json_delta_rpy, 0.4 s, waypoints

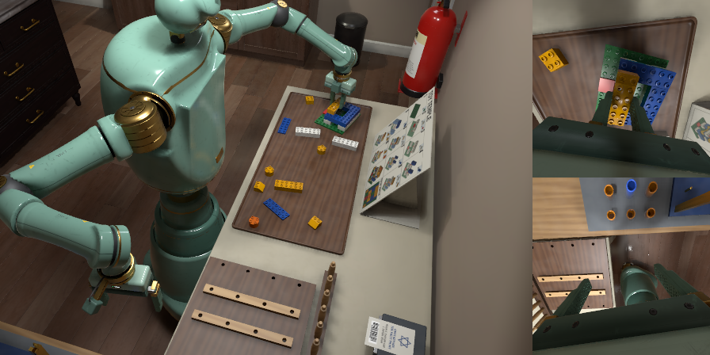R 157 -563 225, 0 0 -100, -99 -17 0, 110. L 453 513 75, 0 -1 -100, 95 -33 1, 31. Base. Camera 546 -927 1091, -18 68 -72, 96 28 2

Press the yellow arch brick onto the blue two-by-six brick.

{"right": {"position": {"x": 0.3, "y": 0.2, "z": 0.1}}, "left": {"position": {"x": 0.2, "y": -0.1, "z": -9.3}, "rotation": {"roll": 0.1, "pitch": 0.0, "yaw": 0.0}, "grip": 0.00}}
